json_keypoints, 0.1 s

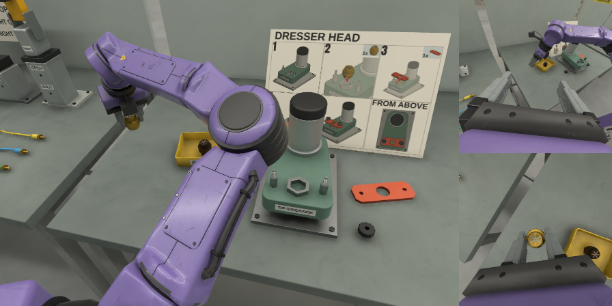R 598 -185 985, 40 14 -91, 33 -94 0, 37. L 428 70 1171, 48 -79 -38, -87 -50 -5, 94. Base. Camera -45 -370 1391, 74 -7 -67, -15 -99 -7
{"right": {"points": [550.1, -201.8, 1093.4, 588.1, -157.7, 984.6, 607.3, -211.6, 984.5]}, "left": {"points": [370.3, 164.7, 1217.0, 378.2, 41.4, 1168.2, 476.9, 98.1, 1173.9]}, "base": [0.0, 0.0, 0.000]}

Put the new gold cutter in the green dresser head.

{"right": {"points": [549.7, -201.8, 1094.0, 589.2, -161.5, 985.2, 605.6, -207.8, 985.1]}, "left": {"points": [370.0, 164.8, 1217.1, 377.9, 41.5, 1168.3, 476.6, 98.2, 1174.0]}, "base": [0.0, 0.0, -0.007]}
